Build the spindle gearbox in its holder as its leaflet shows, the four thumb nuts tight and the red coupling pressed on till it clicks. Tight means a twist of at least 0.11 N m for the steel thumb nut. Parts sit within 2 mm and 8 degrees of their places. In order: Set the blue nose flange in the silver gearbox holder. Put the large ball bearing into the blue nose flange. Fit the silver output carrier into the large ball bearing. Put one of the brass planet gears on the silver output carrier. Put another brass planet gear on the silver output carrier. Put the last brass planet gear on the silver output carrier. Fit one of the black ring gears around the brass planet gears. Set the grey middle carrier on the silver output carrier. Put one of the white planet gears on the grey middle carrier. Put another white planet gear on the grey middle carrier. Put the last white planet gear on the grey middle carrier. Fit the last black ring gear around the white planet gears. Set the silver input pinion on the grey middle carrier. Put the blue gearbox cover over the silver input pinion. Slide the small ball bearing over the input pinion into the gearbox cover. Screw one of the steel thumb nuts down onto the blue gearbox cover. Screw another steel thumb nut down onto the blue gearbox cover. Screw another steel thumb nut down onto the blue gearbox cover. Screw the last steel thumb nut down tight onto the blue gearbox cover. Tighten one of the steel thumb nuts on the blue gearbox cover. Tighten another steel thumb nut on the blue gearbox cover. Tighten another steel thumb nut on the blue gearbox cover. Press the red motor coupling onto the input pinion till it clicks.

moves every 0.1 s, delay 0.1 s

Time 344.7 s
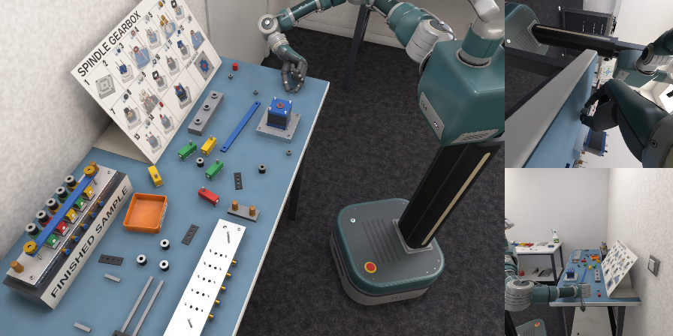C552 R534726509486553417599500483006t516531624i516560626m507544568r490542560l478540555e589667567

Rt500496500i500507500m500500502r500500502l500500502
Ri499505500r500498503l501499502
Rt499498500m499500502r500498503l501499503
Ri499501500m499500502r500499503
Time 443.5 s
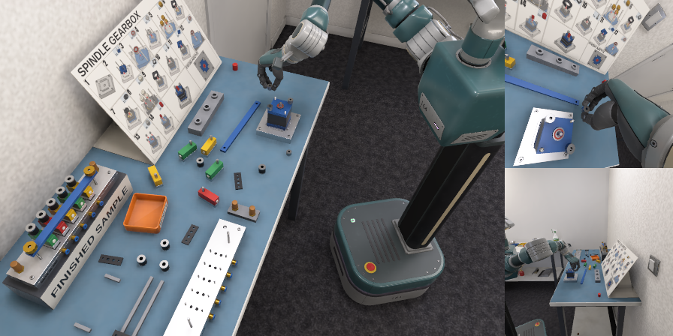C552 R514698480500600500419500559009t515536624i524560625m506559625r490542558l478541553e567633541

R513493474499450500500e517514525
R512493475498452500500e515515521
R512493476498455500500e512515518
R511495478498460500500e509513514
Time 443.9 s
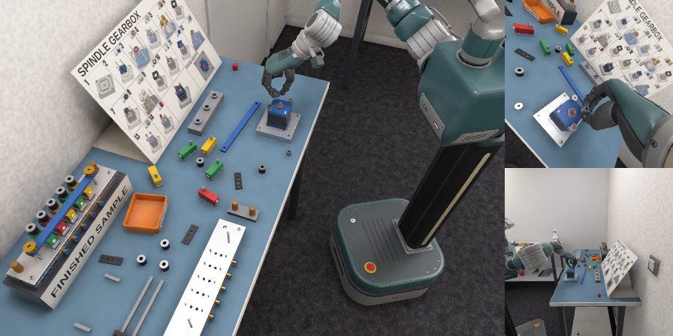C552 R519695470500600501400500494009t515536624i524560625m506559625r490542558l478541553e574637550

R509499481499465500500e504512509
R507503485499471500500e502511507
R506506488499477500500e500510505
R504508492499486500500
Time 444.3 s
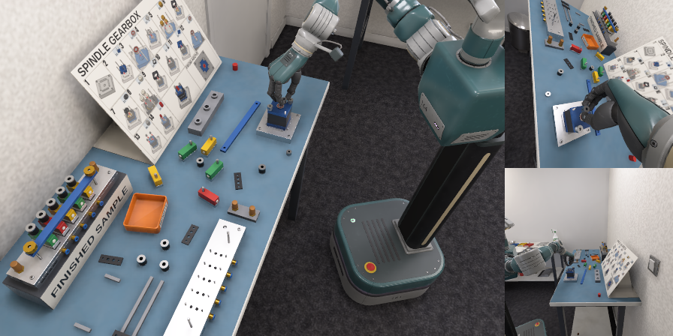C552 R523695463500600501415500447009t515536624i524560625m506559625r490542558l478541553e575641553

R503508495499493500500
R502506497499497500500
R502503499
hold
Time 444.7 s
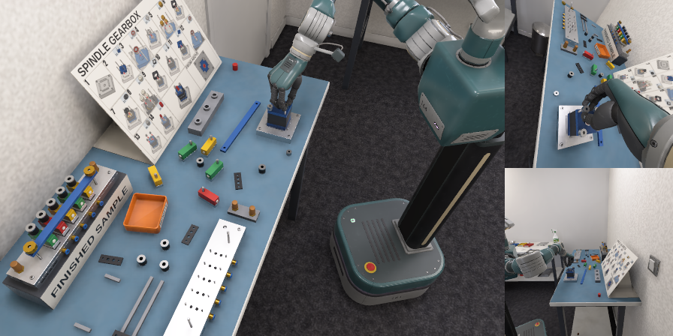C552 R523698461500600500424500435009t515536624i524560625m506559625r490542558l478541553e575643553

hold
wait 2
Rt502506498i499495499l500500499
R501500499
hold
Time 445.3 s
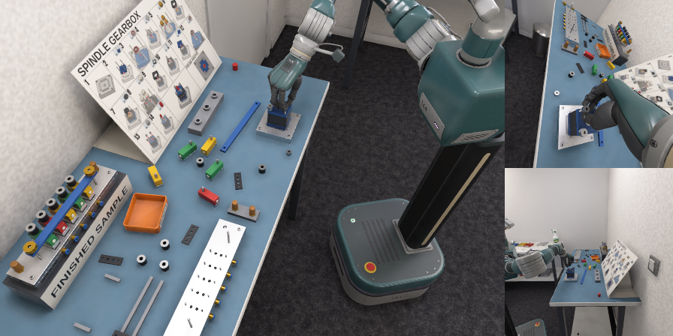C552 R523698461500600500424500435009t515536624i524560626m506559625r490542558l478541553e575644554

hold
hold
R501500499499500500500
R501501499497500500500
R501503499
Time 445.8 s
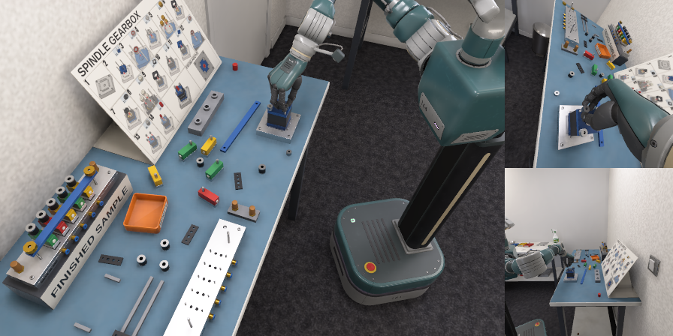C552 R523698461500600499424499435009t516536624i524561626m506559625r490542558l478541552e575644554

R501505499498500500500
R501505498
R501505499
R501503499
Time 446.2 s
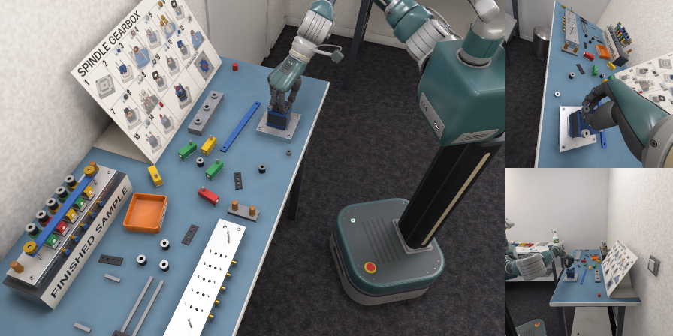C552 R523700461500600496424498435009t516536624i524561626m506559625r490542558l478541552e575645555

hold
R501500499
hold
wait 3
R501501499
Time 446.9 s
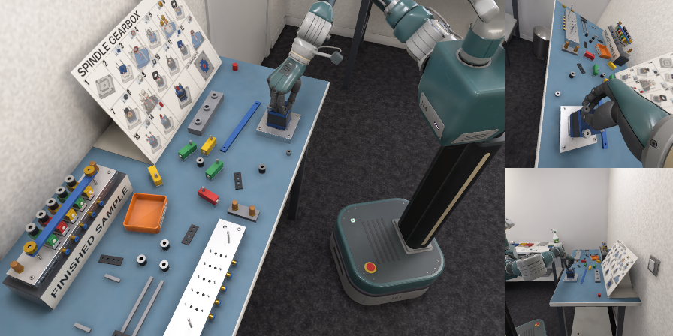C552 R523701461500600496424498435009t516536624i524560626m506559625r490542558l478541552e575646555

R501503500
hold
R501502499
R501501499t501507498i499494498m500500501
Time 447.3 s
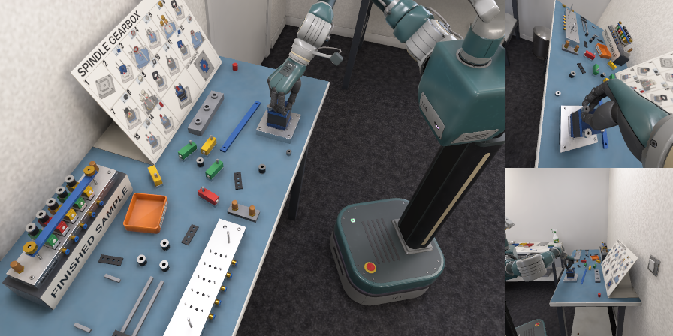C552 R523702461500600496424497435009t516536624i524560626m506558624r490542558l478541552e575646555

hold
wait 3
R501501499502500500500t501510497i499493498m500498499r500500499
R501501498503500500500t501511497m500497499
R502501497503500500500r499501498
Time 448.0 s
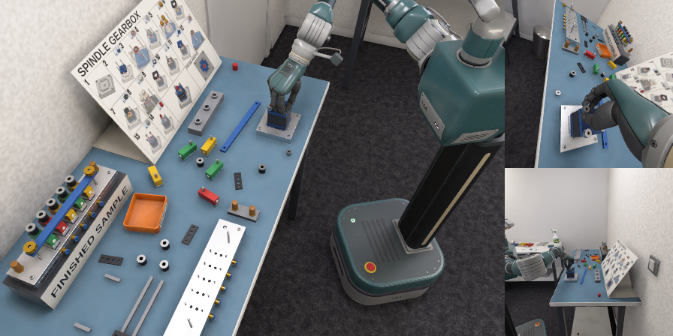C552 R523702461500600497424498435008t516536624i524560626m506558625r490542557l478541552e575646554

R502501498502503500500i499492497l500500499
R502501498502518500500t502511496
R502501498502535499500
R502501498502548499500i498493498
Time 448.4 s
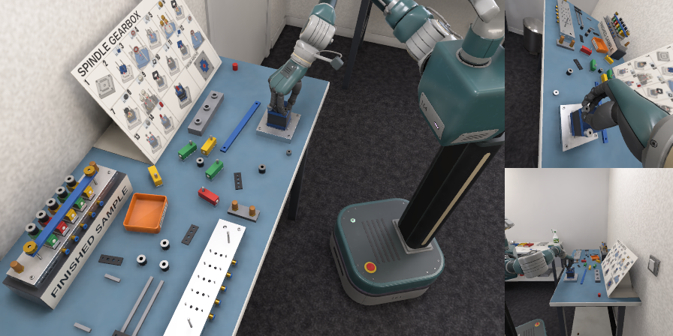C552 R523702461500600500415500447007t515536624i525559625m506557625r489543556l478541551e573644552

R501502499502555500500
R500501500502559500500
R499501500502560500500e471478446
R499501500502561500500
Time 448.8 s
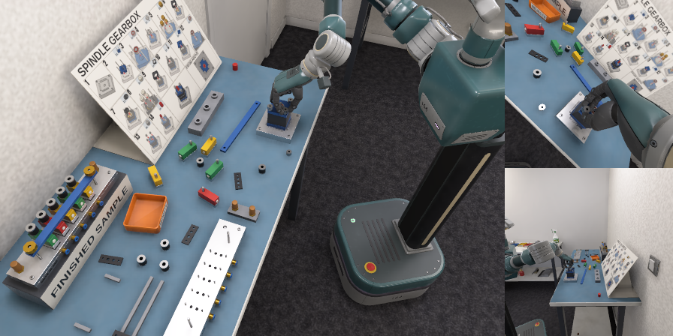C552 R524702460501600499402501519007t514536624i524558625m506557625r489543556l478541551e564636539

R499501501502561501500
R499501501502561500500t505512497i499496499e481493451
R499500501502561500500e489487453
R499500501502561500500e494486456
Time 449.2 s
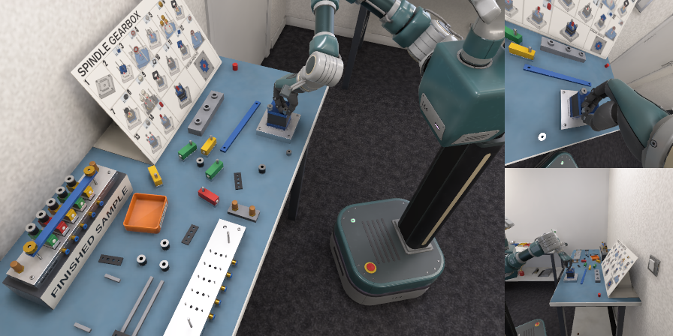C552 R524702459500600499447501584007t514534624i524556625m506556625r489543556l478541551e555631518

R499499500502561500500
R499499501501561500500e492505477
R499500501501561500500t505514496
R499500501501561500500
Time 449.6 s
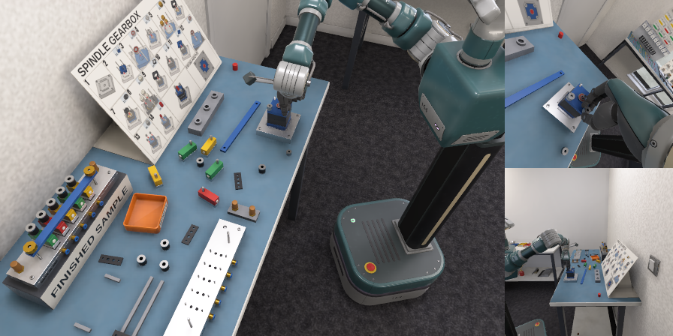C552 R523702459500600499526501597007t515535624i524557625m506557625r489543556l478541551e552628505

R500500501501561500500
R500500501501561500500
R500500501501561500500
R500500501500560500500t504511496m500495498
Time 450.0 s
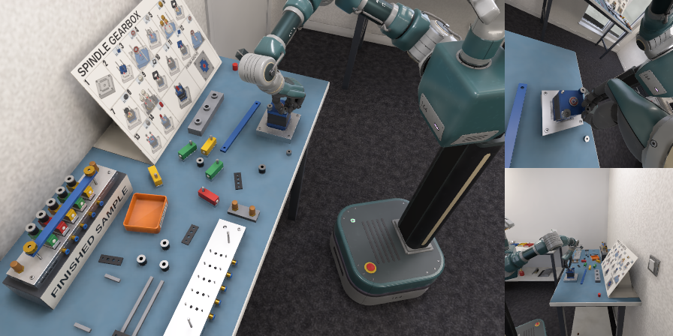C552 R523702459500600500588500547007t515537624i524558625m506559626r489543556l478541551e550633505

R500499502500560500500
R500499501500561500500i498494498e511512546
R501499501500561499500
R501499501500561499500e521513553
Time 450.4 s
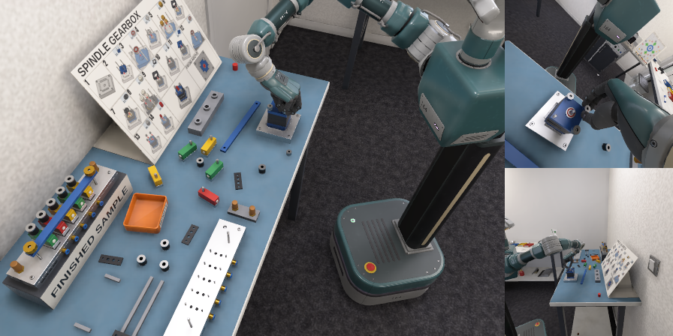C552 R523703460500600501594501467007t517538624i524559626m507559626r489543556l478541551e552635519

R501499500500561500500
R501499499500560500500t502509497i499492497e530508549
R502499499500559500500e531509545
R502499499500557500500e531505537
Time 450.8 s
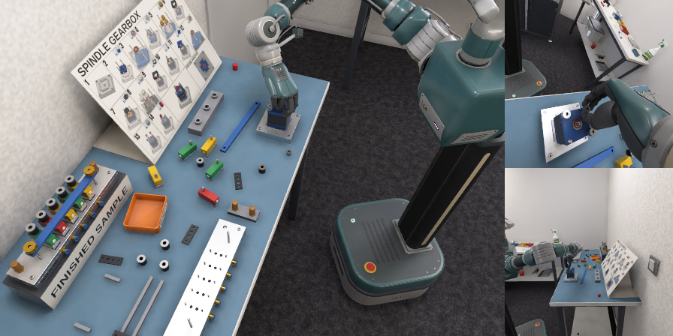C552 R523703461500600501540501409007t518537624i524559626m507558625r489543556l478541551e562638538

R502499498500554500500
R502499498500548500500t500507498i499495499m499497499
R501499498499530500500t500503499i499498499m500499499
R501499498t500500499i500501500m500501500
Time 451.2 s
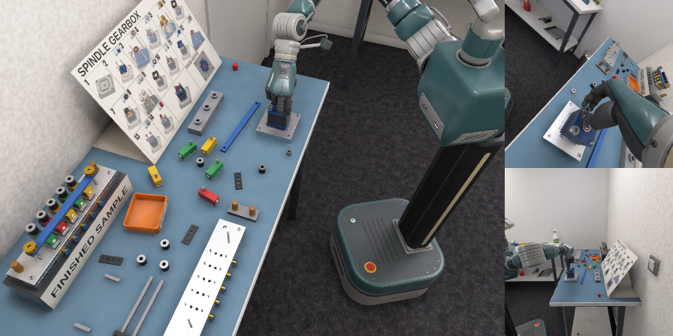C552 R523703461501600500472501404007t517536624i524559626m506558625r489543556l478541551e573635548

R500500499500501500500t501500500i500502500m501502500
R501499499t501500499i500503500m500503500
Rt500499500i500503500m500503500
hold
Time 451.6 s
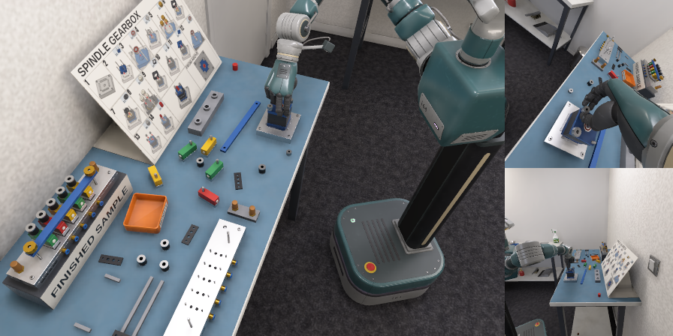C552 R523703460501600500468500405012t517534624i524561625m507560625r489543556l478541551e575633548

hold
R501498499500481501500
R501497500500462501500m500501500
R499496500500448500500t499497500i500502500m500503500r500498503l501499503
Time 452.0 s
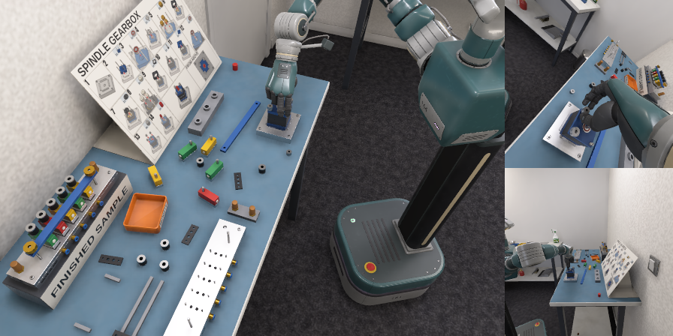C552 R523702460500600500483500401015t517533624i524563625m507562625r489543556l478541551e574635548

R499495499500443500500r501497504
R501495498499441500500t498497500r500498506l501498504e465511466
R501497499499440500500r500499503l501499505e467506460
R501498499499440500500r500500502
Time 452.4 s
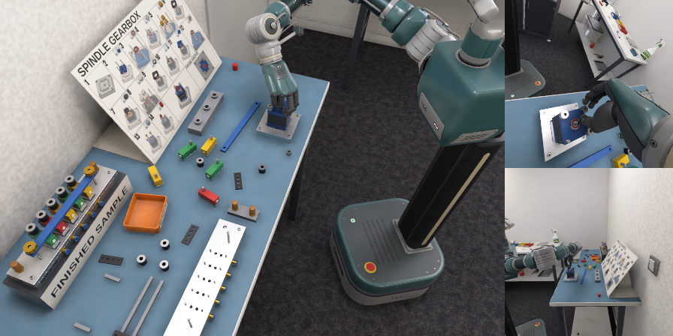C552 R523701460500600500557500418020t516530624i524565625m507564625r490540561l478539555e562643540

R501499499500440500500r500500502l500500503
R501500499500440500500r500500502
R501500499501440501500r500500502l500500502e481499456
R501500499501440501500r500500502e487490458
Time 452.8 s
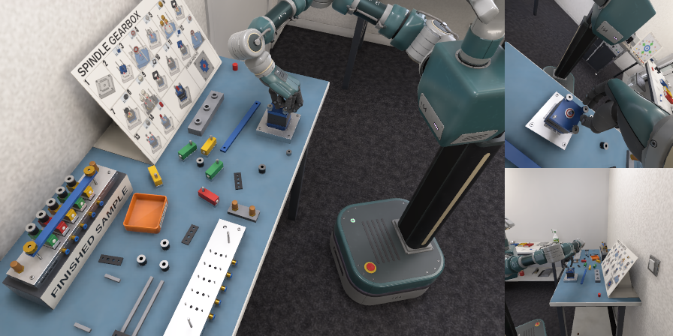C552 R523700460500600499599500485020t515530624i524565625m507564625r490540564l478539559e551645523

R502499499501440501500r500500502e496475460
R502500499501440500500e502468463
R502500500501440501500e506470472
R502500500500440501500e509472481
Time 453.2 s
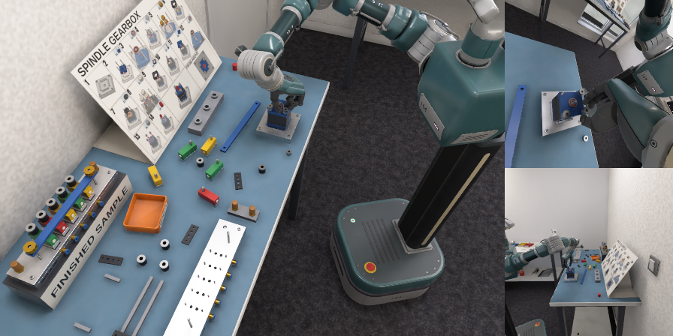C552 R523701460500600499578500563020t515530624i524565625m507564625r490540566l478539560e549637508

R502500500500440501500
R502499500500440500500e508485503
R502500500500441500500
R502500500500441501500
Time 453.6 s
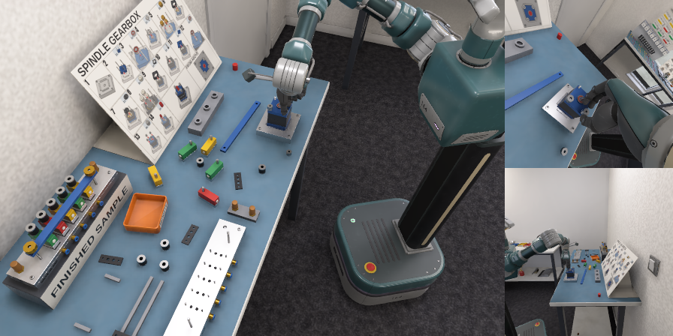C552 R523700460500600499507501600020t515529624i524565625m507564625r490540566l478539560e552628505

R502500499500441501500e512496530
R502499499499440500500
R502500499499440500500
R502500499499441500500
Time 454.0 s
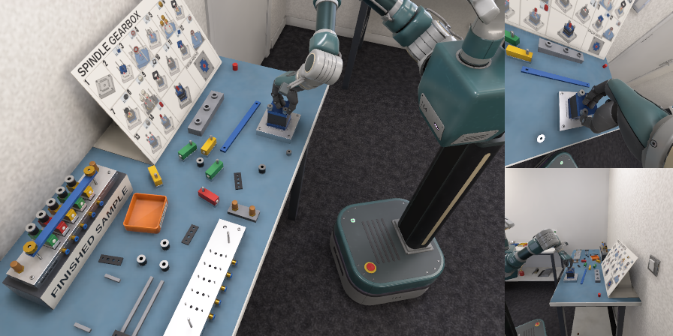C552 R523700460501600500431501573020t515529624i524565625m507564625r490540566l478539560e557626517

R502500499499441500500i500499500m500499500
R502501499499441500500t500502500i499498500
R502503499498440501500t500499500i500499500e528530555
R502503499498444501500t500504500i500495500m500495500
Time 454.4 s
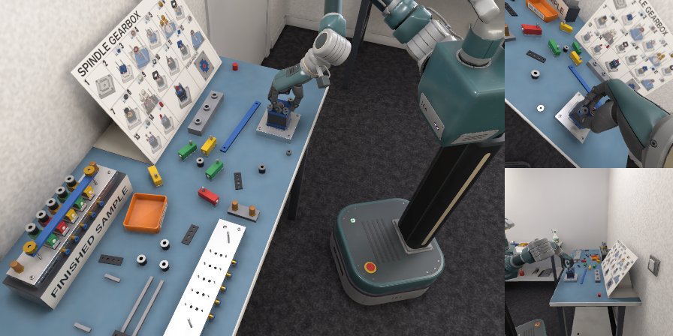C552 R524701460501600501400501500019t515530624i524563625m507564625r490540566l478539560e564633538

R501503499498448501500i500495500
R500502499498457500500i500494500m500495500
R499501499498475500500t500504500m499500500
R500500499499491500500i500499499m500501500
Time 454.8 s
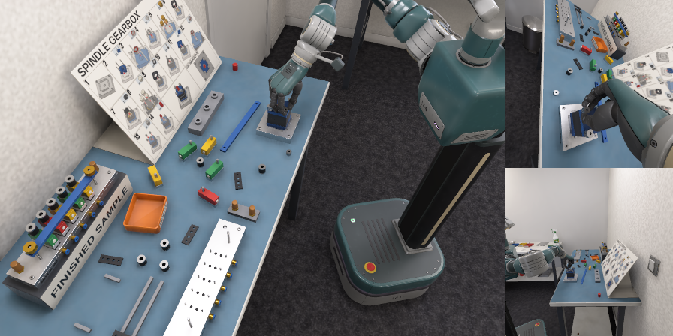C552 R523702460500600501421500438011t515533624i524559626m507559625r490540566l478539560e573643552

R501500499t500502499i499497499m500498499
Rt500506498i499496499m500496499r500500498l501500498
Rt500504498r500500497l501500497
Rt500505498r500500497
Rt500506498r500500497l500500497
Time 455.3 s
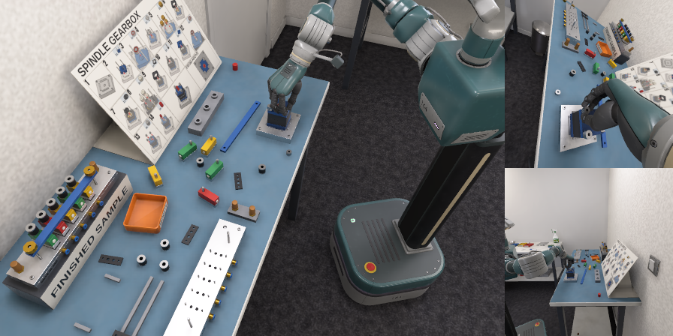C552 R523702460500600500423500436009t515534624i524558626m506558625r490540564l479539558e573645553

Rt500507498i499496498r500500497
Rr500500497l501500498
R501501500r500501497l501501498
Ri499496499l500501498
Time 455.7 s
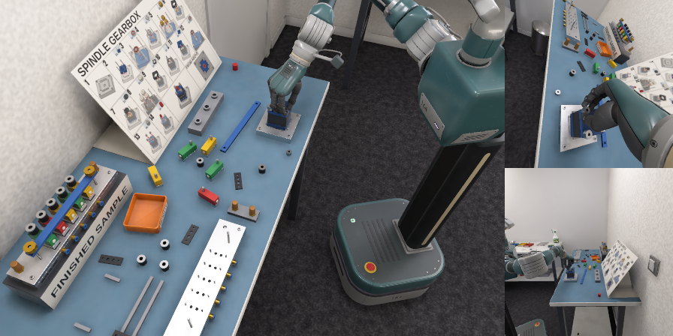C552 R523702460500600500423500436009t515534624i524557625m506557625r490540560l479540554e573645553

hold
Rt500508498i499495499m500497499r500501498l500501498
Rt500509498
Rt500510497i499493498m500496498l500501498
R501501499500513499500r499501499e496503498
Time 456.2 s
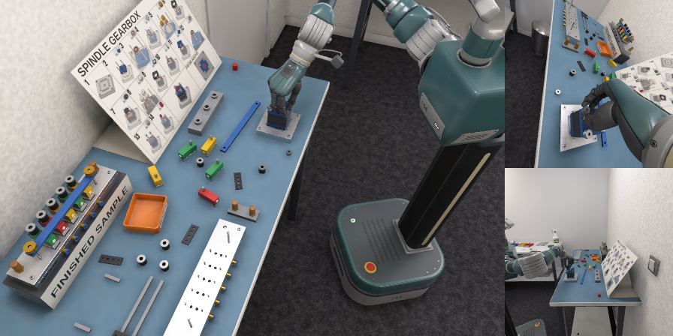C552 R523702460500600500423500436008t515535624i524558626m506557625r490541557l479541552e573645553

R501501499501530499500e488502491
R501501499501545499500r500501499
R501501500502553500500
R501501500502558500500
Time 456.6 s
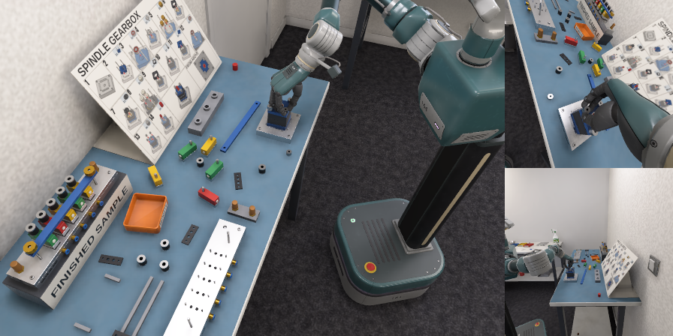C552 R524702460501600499403501474007t514535623i525557625m506557624r490542556l478542551e569644549

R500501500502560500500t503509498e470476448
R500501501502561500500
R500501501502561500500e476484445
R500501500502561500500t503511496i498496498m500498499e482483446
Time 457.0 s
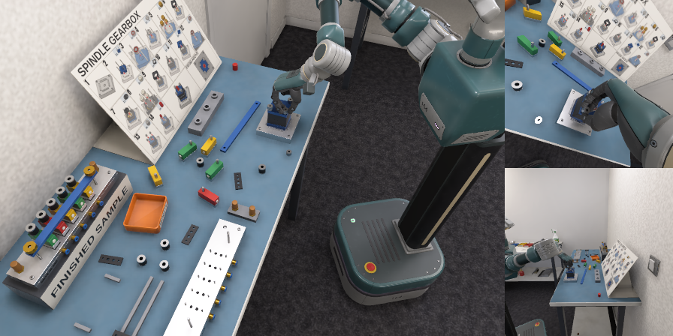C552 R524702460500600499415501552007t514534624i524556625m506556624r490542556l478542551e558636531

R500500501502561500500e489480448
R500500501502561500500e495479452
R499499500502561500500t503511497i499497499m500499500
R499499500502560500500e493501473
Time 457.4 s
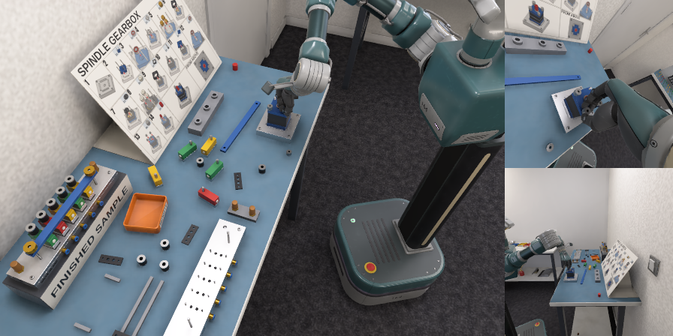C552 R524703460500600499480501598007t514533624i523555624m506555624r490542556l478542551e553628511

R499500500501560500500t504512497
R499499500501560500500
R499500500500561500500
R499500501500561500500
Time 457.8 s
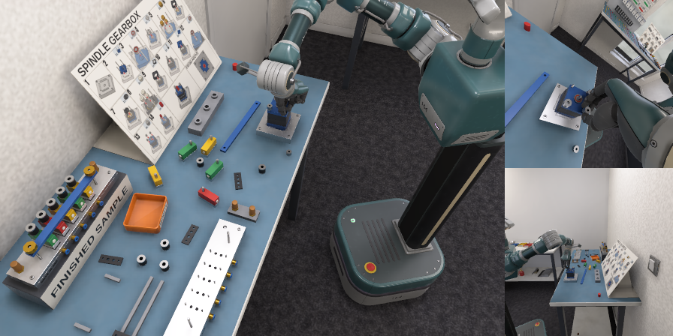C552 R523702460500600500558500582007t514535624i523556625m506557625r490542556l478542551e551630504

R499500501500561500500t505510497m500495498
R500500501501560500500
R500499501501560500500
R500499500500561500500
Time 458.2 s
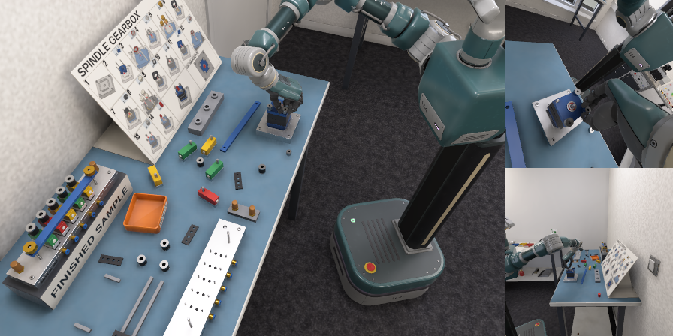C552 R523703460500600501599500514007t515536624i524557625m507558625r490542556l478542551e550634510

R500499500500561500500e515512549
R500500500500561500500
R501500500500561500500t502508498i499493498e525511553
R501499500500561500500e530508551
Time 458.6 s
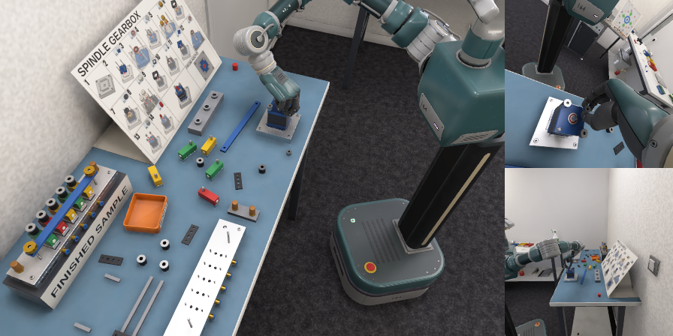C552 R523703460500600501577501437007t517537623i524559626m507558625r490542556l478542551e556637527

R501499500500560500500e532507547
R501499500500559500500
R501500499500557500500
R501500499499552501500t500506498i498494498m499495498
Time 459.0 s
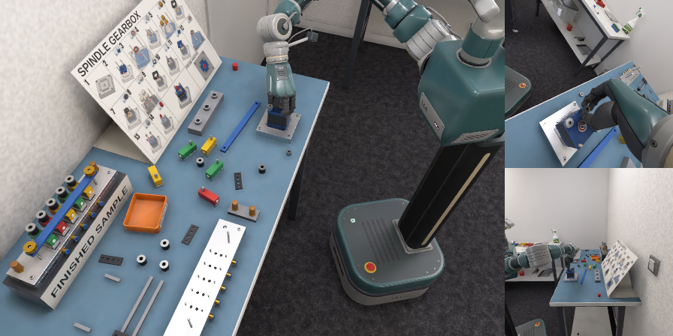C552 R523703461501600501507501400007t517536624i525558626m507558625r490542556l478542551e567638544

R501499499499534501500t500502499i499498499m500498499
R501499498499512501500t499500500i500501500m500501500e507496503
R500499499500486500500t500499500i500502500m500502500
R500498500500466500500i500503500m500503500
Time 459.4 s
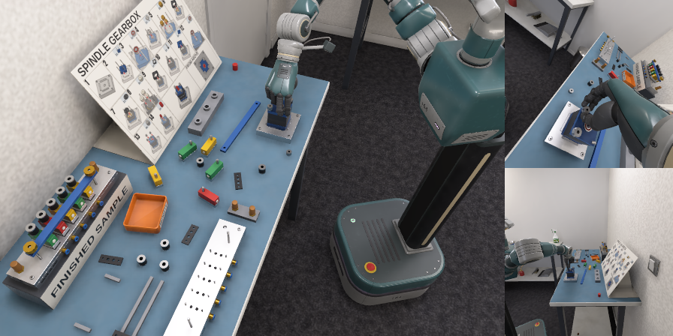C552 R523703460500600500470500404009t516534624i525559626m507558625r490542556l478542551e575631547

R500496500500452501500i500501500m500501500
R500495499499445501500t500498500i500502500m500503500
R501495498499441501500t500496500i500505499m500505500r500500503l500499503
R501496498499440500500t499496500i499504499r500499504
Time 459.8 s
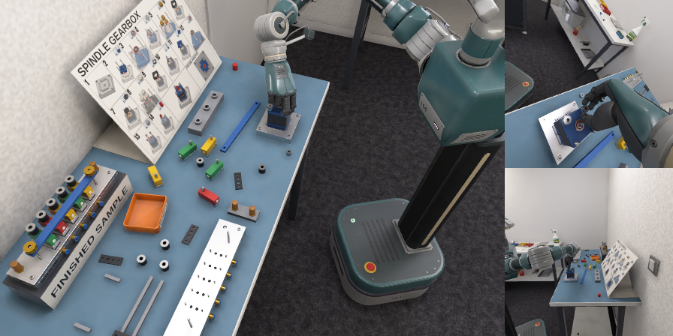C552 R523702461500600500535500406014t516533624i525563626m506561625r490542556l478542551e566641544

R501497498500440500500t499497500i499502499r500497504l501498506
R501498499500440500500t499498500i499499500r500499505e471502453
R501499499500440500500l500500503
R501500499500440500500r500500504l500500502
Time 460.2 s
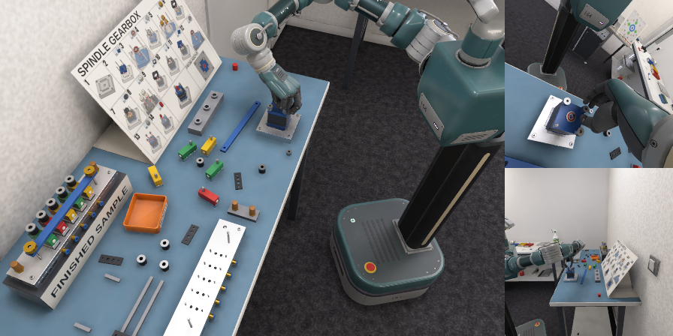C552 R523701460500600499592500462021t515530624i524566625m506565625r490540562l479539557e554644528

R501500499501440501500l500500502e486495459
R502500499501440501500e493481460
R502499499501440501500r500500501e501469463
R502500499501440500500e505470471
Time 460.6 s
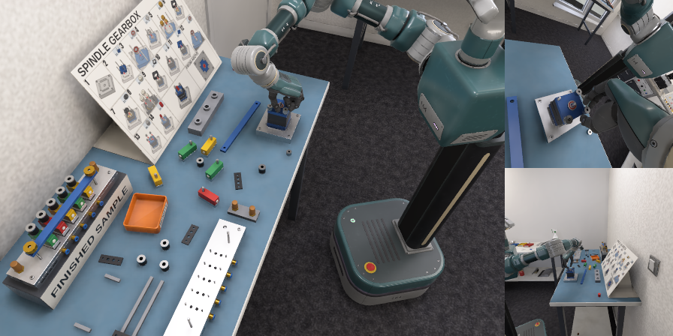C552 R523701460500600499591501542021t515529624i524565625m506565625r490540565l478539559e548641513

R502500499500440501500e509471479
R502500500500440501500e510475490
R502499500500440501500
R502499500500441500500e509488511
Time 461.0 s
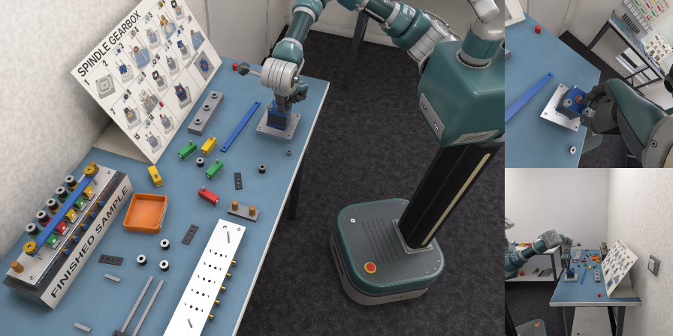C552 R523701460500600499531501595021t515529624i524565625m506565625r490540566l478539559e551629504

R502500500500441500500
R502500500500441500500
R502500499499440500500
R502500499499440500500
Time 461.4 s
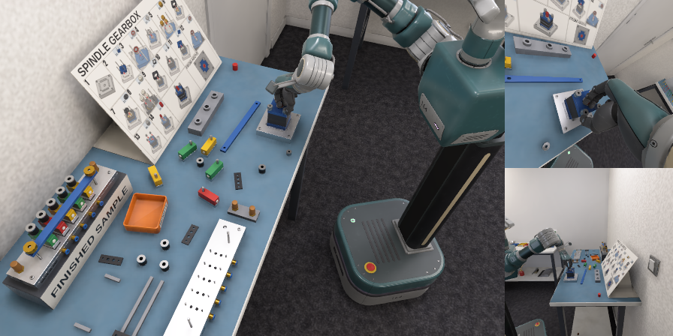C552 R523701460500600500452500588021t515529624i524565625m506565625r490540566l479539559e555626512

R503500499499441500500
R502500499499441500500
R502501499498441500500e526524558
R502502499498440501500t500505499i500498499m500498499r500500499l500500499
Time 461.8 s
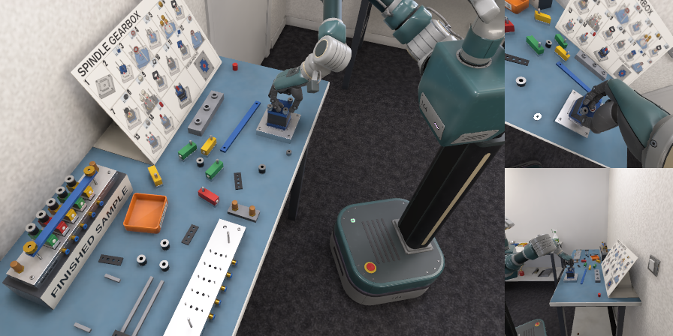C552 R523701460501600500403501524021t515529624i524565625m506565625r490540566l479539559e562630531

R502503499498443501500t500501500i500498500m500499500r499500500l500499500
R501503499498448501500t500503500i500496500m500496500r500500501e523527537
R500502499498455500500t500502501m500497501r500500501
R499501498498471500500i500496500m500496500
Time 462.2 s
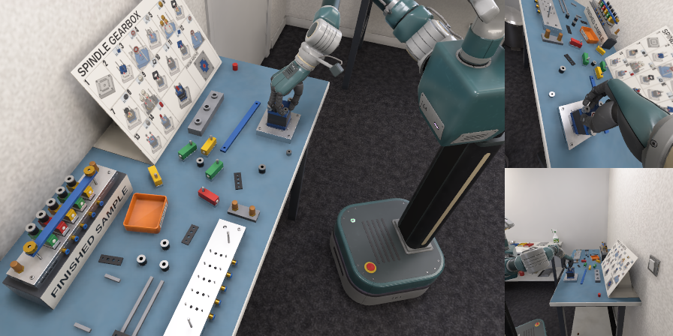C552 R524702461500600501413500451015t515532624i524562625m506562625r490540566l478539559e571641549

R499500499498487500500t500504500i500496500m500496500
Rt500501500i500501500m500499500
Rt500506498i500499499m500499499r500500499l501501499
R501500499500501500500t500510497i499497499m500497499r500500497l501501497
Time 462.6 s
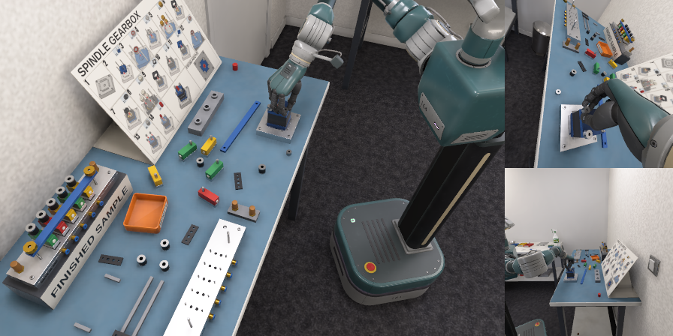C552 R523702460500600500424500435011t515533625i524560625m506559625r490540566l478539559e574644553

Ri499496499m500496499
Rt500510497i499496499m500496499r500500497l501500497
R501500499500508500500t501511497i499496499r500500497e498502499
R501501499501525499500t500509497i500497499m499498499r500500497l500500498e490504494
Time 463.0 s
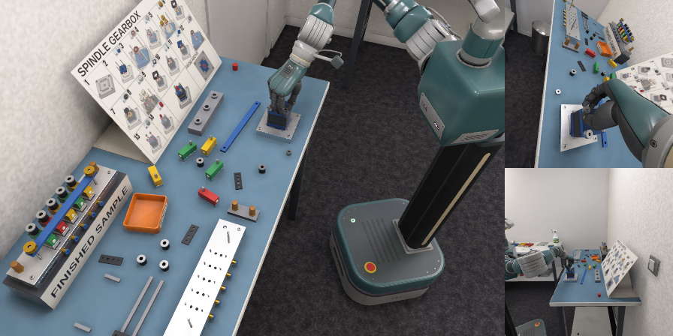C552 R523703460500600500423500436009t516535624i523559625m507558625r490540562l479539556e574644553

R501501499501541499500t500507498m499499499r500500497l500500498
R501501499502551499500t501507498m500498499r500500497l500500498
R500500500502557500500t502508498i499496499l500501498
R500500500502560500500t502509497m500497499r500501498l500501498
